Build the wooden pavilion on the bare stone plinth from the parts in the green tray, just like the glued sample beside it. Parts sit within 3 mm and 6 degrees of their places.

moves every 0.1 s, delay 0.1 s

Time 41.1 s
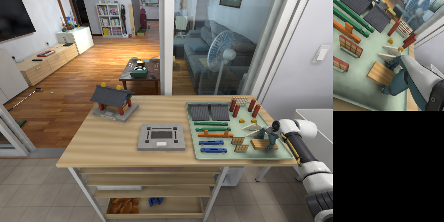C538 R622655379500600500502500600056t515511625i524582626m506581625r490540566l478539560e594603280

Rt500504500i500495500m500495500
Rt500499500i500495500m500501500
Rt500503500i500499500m500499500
Rt500509499i500497499m500496499r500500498l501501498
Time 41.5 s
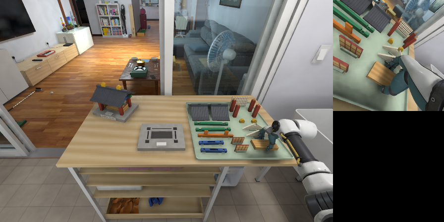C538 R623655379500600500502500600053t515510625i524578626m506579625r490540566l478539560e594603280

R499497498t501516498i499495499m500493498r500500497
R499491498i499494499l501500497
R498483498t501515498i499492499m500492498r500500497l501500497
R496471498r500500497
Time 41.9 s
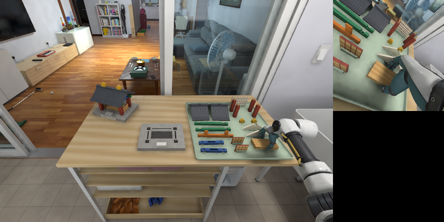C538 R622653379500600500502500600050t515513624i523579625m506579625r490540564l479539557e595603280

R492462498r500500497l500500498
R480460497r500500497l500500498
R467466496
R456479495500499500500r500501497l500501498
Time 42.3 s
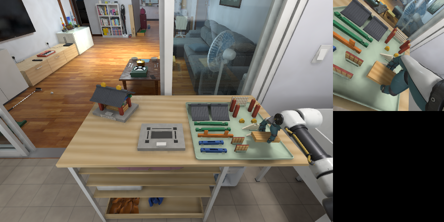C538 R617639379500600500502500600050t515513624i523578625m506578625r490540560l479540555e600598276

R450491496
R445499496l500501498
R444501498500500500500r499501498l500501498
R445501499
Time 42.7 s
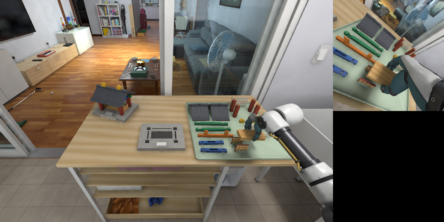C538 R593637377501600500502500600050t515513624i523578625m506578625r490541557l479541552e596605274

R444501500
R444501501500499499500r500502499l500501499
R445501503
R446501504
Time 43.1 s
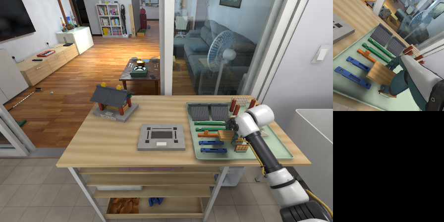C538 R569638378502600500501500600050t515513624i523578625m506578625r490543556l478542551e578619280

R445501504
R446501505
R445501506
R445501507500499499500
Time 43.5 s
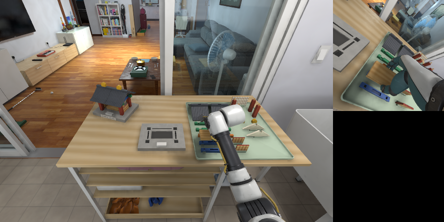C538 R549639381501600500501500600050t515513624i523578625m506578625r490543556l478542551e559626284

R446501508
R446500509
R447500510
R447501511
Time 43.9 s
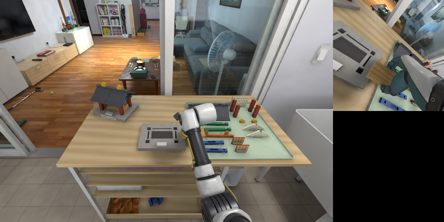C538 R524640385502600500500500600050t515513624i523578625m506578625r490543556l478542551e529625289

R446501512
R447501513500499499500
R449502513
R453506512
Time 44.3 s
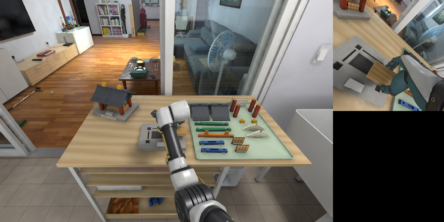C538 R505641390503600499499501600050t515513624i523578625m506578625r490543556l478542551e516620291

R462511509501500500500
R478513505
R491513501
R499507499
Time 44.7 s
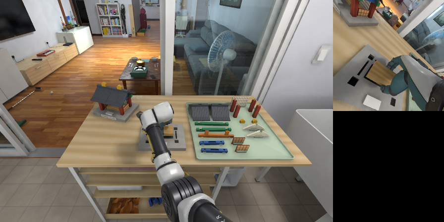C538 R491647394504600500499500600050t515513624i523578625m506578625r490543556l478542551e507614293

hold
hold
hold
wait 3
R500498499499500500500
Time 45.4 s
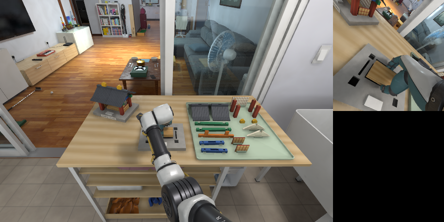C538 R491648394503600500499500600050t515513624i523578625m506578625r490543556l478542551e507614293

R500499500497500500500
R500500500
R499501499499500500500
R499502499
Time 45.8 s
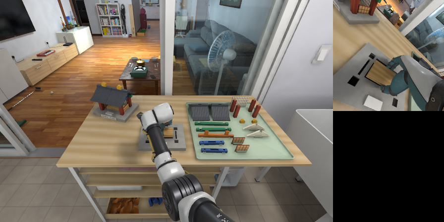C538 R491649394503600497499503600050t515513624i523578625m506578625r490543556l478542551e507613294

R499502499
R499501499
R498501498
R497499499
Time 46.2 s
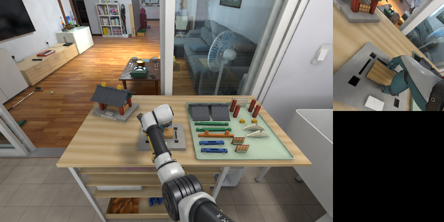C538 R491651394503600497499503600050t515513624i523578625m506578625r490543556l478542551e507613294

R498499499500500501500
R499499499500500502500
R500500498500500502500
R500500499
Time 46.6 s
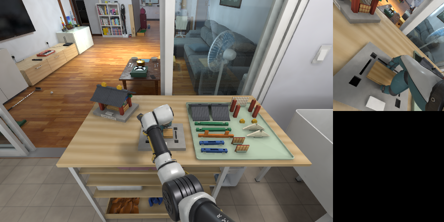C538 R491651394501600497499503600050t515513624i523578625m506578625r490543556l478542551e507613294

R500500499500500501500
hold
hold
hold
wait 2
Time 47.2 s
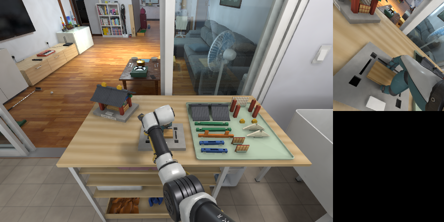C538 R491652395500600497499503600050t515513624i523578625m506578625r490543556l478542551e508613294

hold
Rt500508500i500496500m500496500
Rt499500500i500499500m500499500
Rt500498500i500502500m500502500
R499498499t500496500i500505500m500505500
R499494499t500495500i500508500m500508500r500499502l500499501
R499489499i500508500m500508500r500497503l501497503
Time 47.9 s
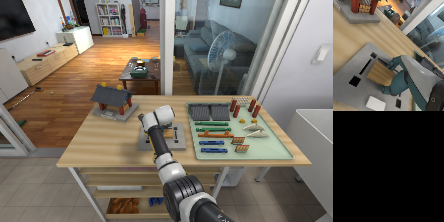C538 R491652394500600497499503600057t515509625i524581625m506581625r490543556l478542551e508613294

R499481499t500498500i500504500m500504500r500498506l501497505
R499476498r500499504l501498506
R500479498r500500503
R500485499t500501500i500499500r500500502l500500503
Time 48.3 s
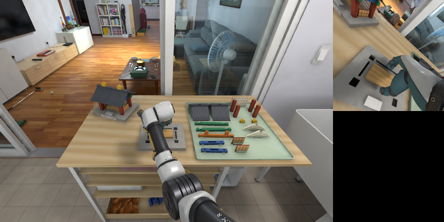C538 R491645394500600497499503600065t515506625i524587625m506587625r490541561l479539555e507612295

R500492499r500500502
Rr500500502l500500502
Rr500500502
Rr500500502
Rr500500502 B501499499
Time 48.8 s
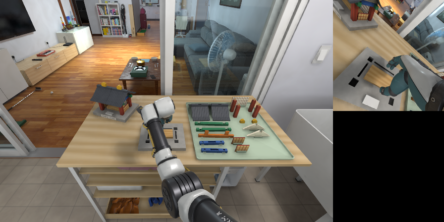C538 R491642394500600497499503600064t515507625i524586625m506587625r490541564l478539559e507611296

B505492491
B512480476
B520466460
B525457450
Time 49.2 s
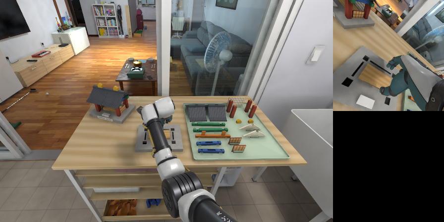C538 R492641395501600497499503600064t515507625i524586625m506587625r490541566l478539559e513611300

B527454447
B525458450
B519468461
B511481477
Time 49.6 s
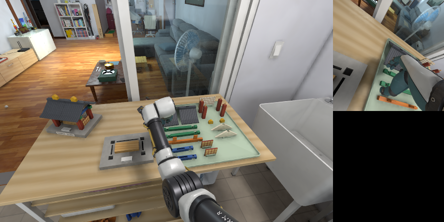C539 R491643394500600496499504600064t515507625i524586625m506587625r490541566l478539559e506611294

hold
hold
hold
hold
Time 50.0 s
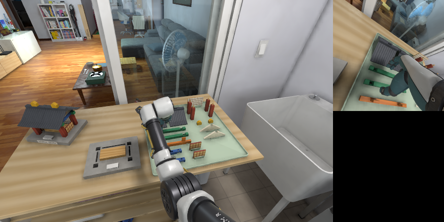C538 R490641393500600497499503600064t515507625i524586625m506587625r490541566l478539559e505612294

hold
hold
hold
hold
